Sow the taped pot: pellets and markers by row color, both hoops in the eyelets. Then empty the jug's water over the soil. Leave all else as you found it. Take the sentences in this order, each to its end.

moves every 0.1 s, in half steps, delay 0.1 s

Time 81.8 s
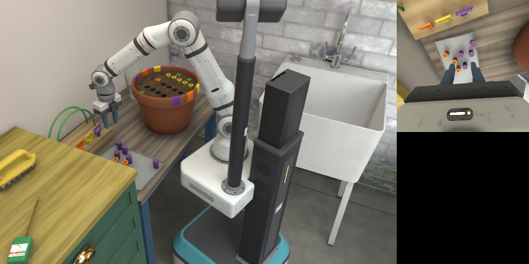C538 R407720542500600501560499580038e485609533

R464582433498502500500
R475588451
R484586472
R492564489
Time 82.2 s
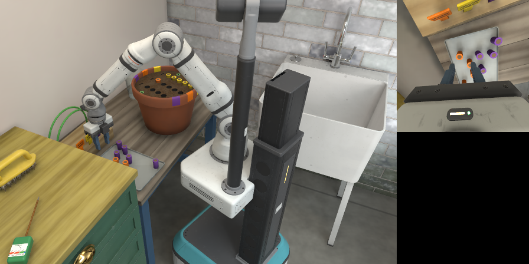C538 R400736528501600500560500580038e472617528

R497540496
R500518500
R500508500
hold
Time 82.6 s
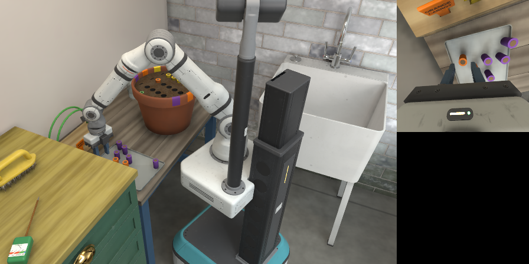C538 R399746526500600500560500580038e466622527

hold
hold
R500506500
R500514500
R500526502
